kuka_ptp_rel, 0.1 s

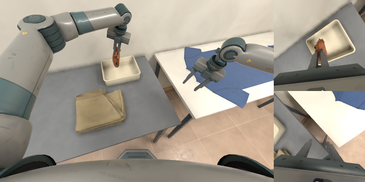R joints 80 66 -84 122 -96 77 -88, 521 -316 978, 12 17 -98, -57 -79 -21, 64. L joints 92 15 -96 67 74 -93 46, 778 142 1019, 19 29 -94, -8 -95 -31, 10. Torso joints 757. Base. Head 0 54. Camera 129 -2 1472, 58 0 -82, 0 -100 0

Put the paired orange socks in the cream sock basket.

L: PTP_REL {A1 -0.84, A2 0.83, A3 -0.24, A4 0.32, A5 -0.65, A6 0.87, A7 -0.17}
L: GRIP(5.2)
